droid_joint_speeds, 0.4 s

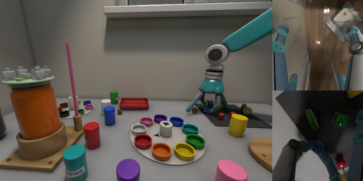R joints 59 110 -91 107 101 -52 -143, 296 -588 20, 0 0 -100, -86 52 0, 12, tips 0 -13 122, 86 0 116, 0 12 122, -86 0 116. L joints 96 71 -52 107 -64 113 -25, 389 266 340, 0 0 -100, 0 -100 0, 126, tips 0 73 123, 73 0 123, 0 -73 123, -73 0 123. Torso joints 393. Base. Head -42 16. Camera 147 -62 232, 71 -64 -28, -67 -74 0

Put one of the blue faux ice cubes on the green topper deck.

[0.02, 0.03, 0.02, 0.02, 0.01, -0.04, 0.00, 1.00, 0.000, 0.000, 0.000, -0.011, 0.000, 0.005, 0.000, 0.000, 0.000, 0.011, 0.000, 0.005, 0.00, 0.00, 0.00, 0.00, 0.00, 0.00, 0.00, 0.00, 0.000, 0.000, 0.000, 0.000, 0.000, 0.000, 0.000, 0.000, 0.000, 0.000, 0.000, 0.000, 0.000, 0.000, 0.000, 0.000, 0.00, 0.00]
